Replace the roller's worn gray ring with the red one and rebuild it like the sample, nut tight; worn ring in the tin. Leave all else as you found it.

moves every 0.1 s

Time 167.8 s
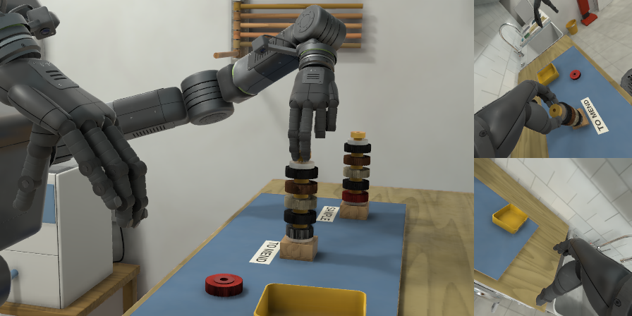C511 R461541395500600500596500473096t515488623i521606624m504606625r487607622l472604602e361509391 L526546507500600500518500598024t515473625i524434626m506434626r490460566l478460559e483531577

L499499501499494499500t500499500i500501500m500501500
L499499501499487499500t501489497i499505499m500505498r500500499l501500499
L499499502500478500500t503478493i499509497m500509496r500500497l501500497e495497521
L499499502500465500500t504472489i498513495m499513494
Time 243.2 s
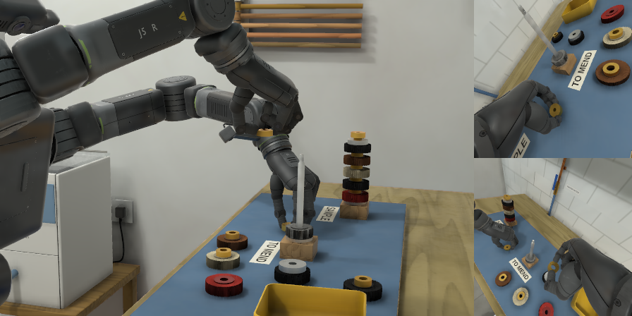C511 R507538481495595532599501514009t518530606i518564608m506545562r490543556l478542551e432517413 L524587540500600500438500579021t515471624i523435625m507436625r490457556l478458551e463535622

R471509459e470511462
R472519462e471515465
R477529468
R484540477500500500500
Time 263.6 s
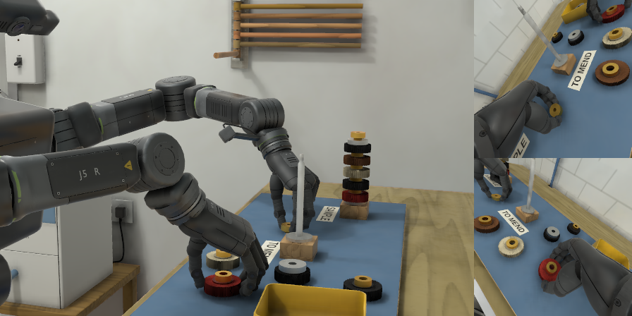C511 R494586466497596527599500514048t515514624i521577625m504577625r488573622l472574609e417541391 L524587540500600500438500579021t515472624i523435625m507436625r490457556l478458551e463535622

Rt500515498i499491499m500494499r500497500l500498500
Rm500493499r500496500l500497500
R499499500
R498495500i500491499
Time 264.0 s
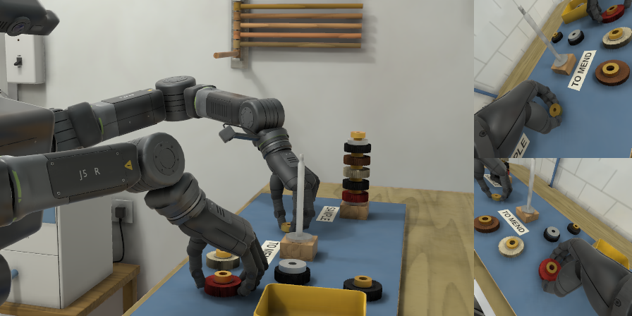C511 R494586466496596527599500514047t515514624i521577625m503576625r488570622l472571609e417541392 L524587540500600500438500579021t515472624i523435625m507436625r490457556l478458551e463535622

R499485500
R499473500
R499464500
R499458500e500481504
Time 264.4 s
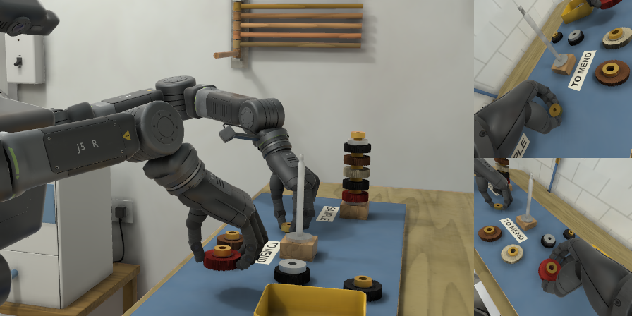C511 R494574466496596527599500513047t515514624i521576625m503576625r488569622l472571609e417537392 L524587539500600500438500579021t515472624i523435625m507436625r490457556l478458551e463535622

R499456500e501479506
R500456500e501480506
R500456501
R501457503
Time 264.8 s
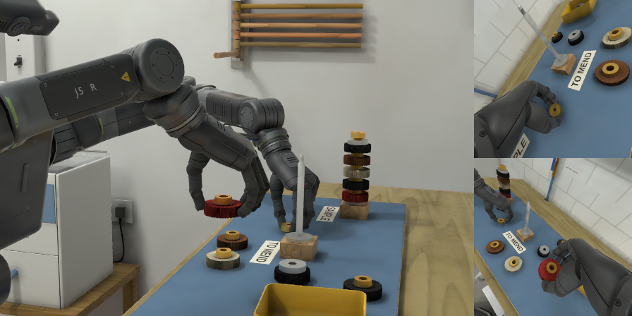C511 R494555466496596527599500513047t515514624i521576625m503576625r488569622l472571609e417529394 L524587540500600500438500579021t515472624i523435625m507436625r490457556l478458551e463535622

R505458507
R509461512
R515465521e519479525
R521471529e524479532
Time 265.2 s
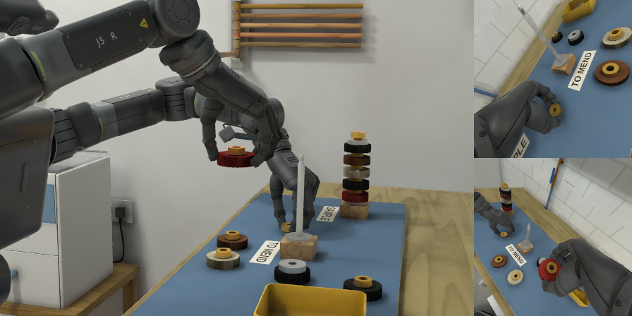C511 R500539473496596527599500514047t515514624i521576625m503576625r488569622l472571609e423520402 L524587539500600500438500579021t515472624i523435625m507436625r490457556l478458551e463535622

R526481535500500500500e528486536
R529491538e529491539
R531496540e529493543
R530498540e526495544
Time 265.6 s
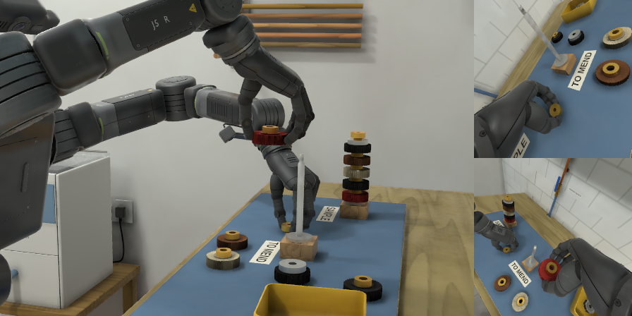C511 R513535490495596527599501514047t515514624i521576625m503576625r488569622l472571609e435515419 L524587540500600500438500579021t515472624i523435625m507436625r490457556l478458551e463535622

R530499540e523497546
R528501537
R521507528
R513514517
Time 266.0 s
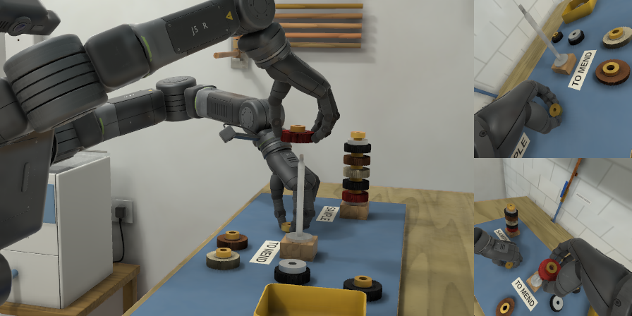C511 R524538505495596527599501514047t515514624i521576625m503576625r488569622l472571609e444515438 L524587540500600500438500579021t515472624i523435625m507436625r490457556l478458551e463535622

R506512506
R501506501
hold
hold
hold
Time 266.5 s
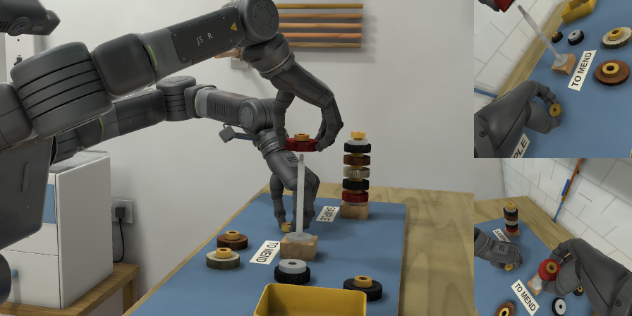C511 R525541506496596527599500514047t515514624i521576625m503576625r488569622l472571609e446517439 L524587540500600500438500579021t515472624i523435625m507436625r490457556l478458551e463535622

R499503500
R500508500
R500512499
R499513499
